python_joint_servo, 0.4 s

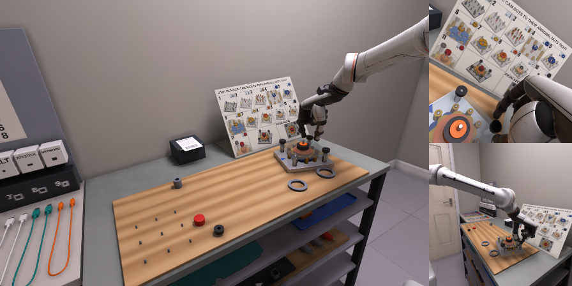R joints 43 16 93 11 46 -48, 584 -385 888, -1 2 -100, 94 -34 -2, 13, tips 12 42 177, 31 90 178, 9 63 99, -14 59 89, -30 57 80. Torso joints 332. Base. Camera 187 414 1257, 71 -56 -42, -65 -76 -8
arm.servo_j([0.748, 0.283, 1.628, 0.186, 0.796, -0.839])
arm.gripper.move(0.013)
arm.move_thumb(0.012, 0.042, 0.177)
arm.move_index(0.031, 0.090, 0.178)
arm.move_middle(0.009, 0.063, 0.099)
arm.move_ring(-0.014, 0.059, 0.089)
arm.move_little(-0.030, 0.057, 0.080)
torso.move(0.332)
base.move(0.000, 0.000, 0.000)

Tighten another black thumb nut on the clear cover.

arm.gripper.move(0.000)
arm.move_thumb(0.010, 0.058, 0.176)
arm.move_index(0.036, 0.075, 0.176)
arm.move_ring(-0.014, 0.059, 0.088)
arm.move_little(-0.030, 0.058, 0.080)
